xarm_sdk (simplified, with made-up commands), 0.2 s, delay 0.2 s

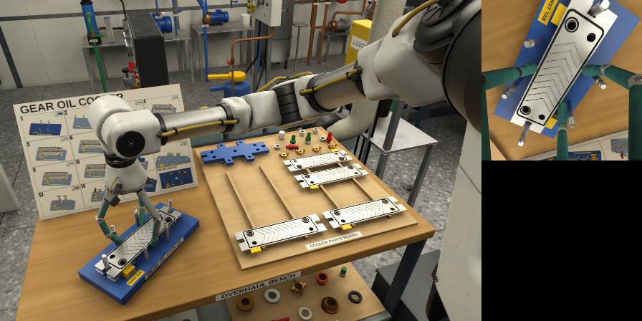R 540 -312 899, 0 1 -100, 91 -41 0, 71, tips 0 -47 200, 34 20 200, -33 21 200. Base. Camera 244 213 1483, 9 -82 -56, -99 -12 1
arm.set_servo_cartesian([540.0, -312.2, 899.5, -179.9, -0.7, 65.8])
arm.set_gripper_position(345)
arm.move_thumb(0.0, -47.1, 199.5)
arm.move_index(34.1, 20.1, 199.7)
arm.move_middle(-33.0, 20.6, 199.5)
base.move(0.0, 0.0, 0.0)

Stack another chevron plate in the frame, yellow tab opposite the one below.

arm.set_servo_cartesian([534.4, -314.9, 945.5, -179.9, -0.6, 65.3])
arm.set_gripper_position(378)
arm.move_thumb(0.0, -49.7, 199.4)
arm.move_index(37.7, 21.8, 199.7)
arm.move_middle(-36.8, 22.1, 199.5)
base.move(0.1, 0.0, 0.0)
